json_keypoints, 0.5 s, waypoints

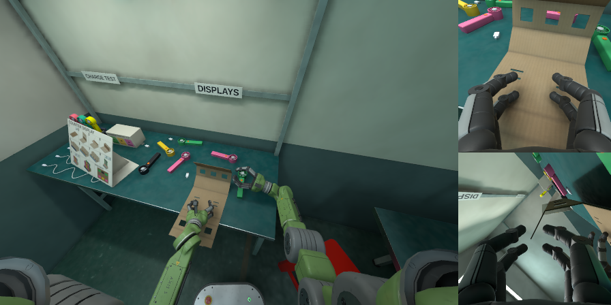R 600 -50 134, 40 90 17, -54 38 -75, 26, tips 19 -21 147, 18 21 146, -18 21 146, -18 -21 147. L 480 129 30, 83 -5 -55, -6 -100 0, 56, tips 18 36 147, 18 -36 147, -18 -35 146, -18 35 147. Base. Camera 110 -2 772, 71 -1 -70, -2 -100 0
{"right": {"points": [551.6, -158.0, 113.7, 612.2, -58.9, 151.4, 587.1, -41.1, 116.6], "thumb": [18.6, -21.2, 146.6], "index": [18.4, 21.3, 146.2], "middle": [-18.4, 20.6, 146.3], "ring": [-18.4, -20.9, 146.7]}, "left": {"points": [380.4, 135.3, 96.3, 477.9, 91.7, 29.7, 482.3, 167.2, 29.7], "thumb": [18.4, 36.0, 146.6], "index": [18.4, -35.6, 146.6], "middle": [-18.4, -35.3, 146.5], "ring": [-18.4, 35.3, 146.6]}, "base": [0.0, 0.0, 0.000]}

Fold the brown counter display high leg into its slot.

{"right": {"points": [551.4, -157.4, 112.1, 618.5, -60.2, 143.6, 583.4, -39.8, 121.4], "thumb": [18.6, -21.3, 146.6], "index": [18.4, 21.2, 146.2], "middle": [-18.4, 20.7, 146.2], "ring": [-18.4, -20.5, 146.6]}, "left": {"points": [379.5, 136.7, 82.9, 475.5, 93.3, 14.1, 479.7, 169.2, 14.0], "thumb": [18.4, 35.7, 146.6], "index": [18.4, -35.9, 146.6], "middle": [-18.4, -48.4, 147.5], "ring": [-18.4, 51.2, 147.6]}, "base": [0.1, -0.1, 0.000]}
